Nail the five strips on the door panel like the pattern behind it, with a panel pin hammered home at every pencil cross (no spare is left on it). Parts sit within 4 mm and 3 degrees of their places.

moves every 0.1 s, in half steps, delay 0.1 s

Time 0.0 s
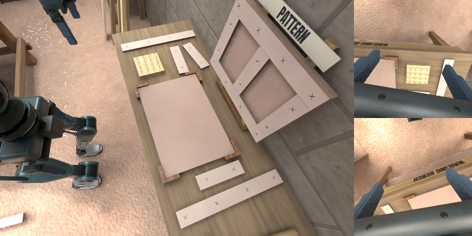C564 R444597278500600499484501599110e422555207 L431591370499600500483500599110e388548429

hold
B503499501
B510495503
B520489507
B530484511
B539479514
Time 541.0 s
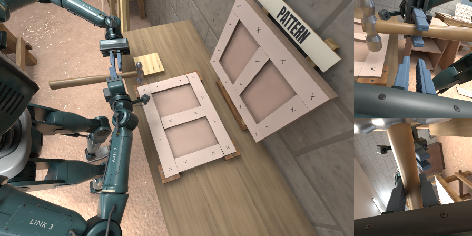C564 R454622356465510593498599488023e465619230 L452632365517516403401499483013e375599439

R516500504502500498500 L514502516504498501500
R535502509504500499500 L529506534510496503500
R551506513505500497500 L547510551518492504500e520482503
R560506517505500497500 L558512563522490505500e528480502
R570506518506500497500 L565512572523488505500
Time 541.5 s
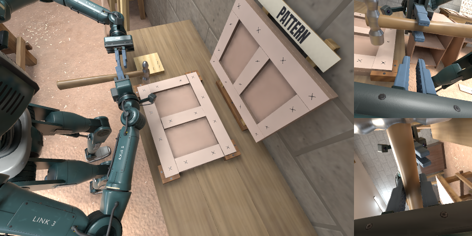C564 R463623359464507593498600492023e464623235 L461633375521528406403499478013e379596439

R572508518506502497500 L566514574525488508500
R574508518506502497500 L566516576525488508500
R572508518506500497500 L563524571523490505500
R568506518506500497500 L552542560518492504500
R560506517505500497500 L539558542512494504500
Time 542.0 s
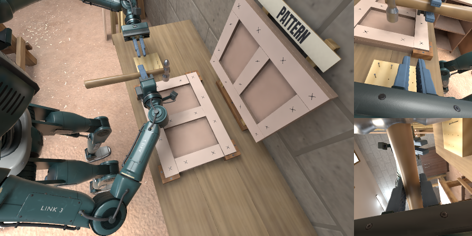C564 R481624363464502593500600498023e466625247 L477639393527547416405499469013e391595437

R549504513505500497500 L523558525506496501500
R535502509 L512546512
R518502504502502498500 L503524505
hold
hold
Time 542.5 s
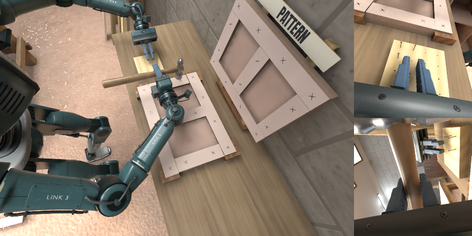C564 R491626366464500593501600501023e467625253 L481650398528550418406499467013e395599434

hold
R500498500 L504504482
L511508465e511500495
L514512456e513502492
L514510458498500500500e511504491
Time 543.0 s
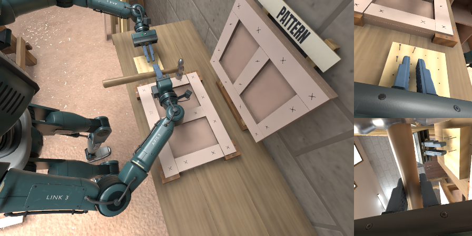C564 R491626366464500593501600501023e467625253 L483651394528550418406499467013e397599433

L509508467
L507506481
L503504490
hold
hold
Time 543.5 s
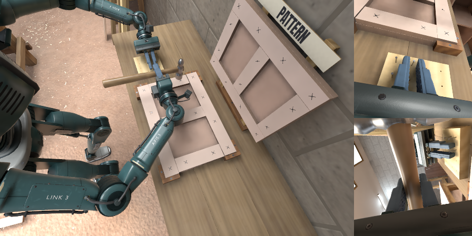C564 R491626366464500593501600501023e467625253 L485653387528549418406499467013e399601432

L500500500500500500487
hold
hold
hold
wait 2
L498480500500500500507
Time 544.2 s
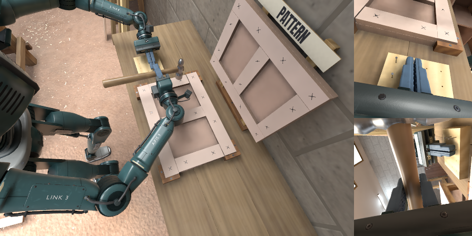C564 R491626366464500593501600501023e467625253 L485653387528549418406499467002e399601432

L499460496
L503450480498500498500
L506456460494500497500
L509472433492500497500
L512490415490500497507
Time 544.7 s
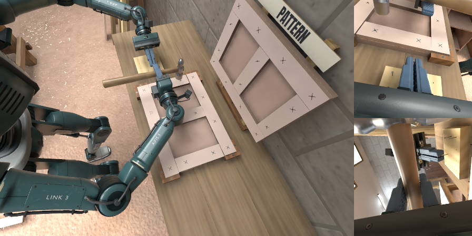C564 R491626366464500593501600501023e467625253 L486643381529547417406499467002e398598433

L516504413492500497500
L518514426
L515522450
L508526471
L503524490
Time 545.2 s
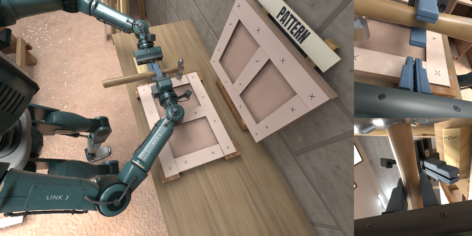C564 R491626366464500593501600501023e467625253 L490646363530543415406499467003e404603428

L502518498
L500510500
L498510500
L498510502
hold
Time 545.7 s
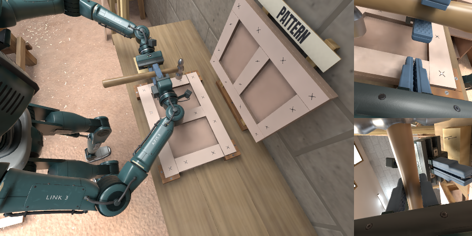C564 R491625366464500593501600501023e467625253 L491649362530542415406500467003e405604427

L498508500
L498510500
L498512500
L498512500
L498510500502500502507
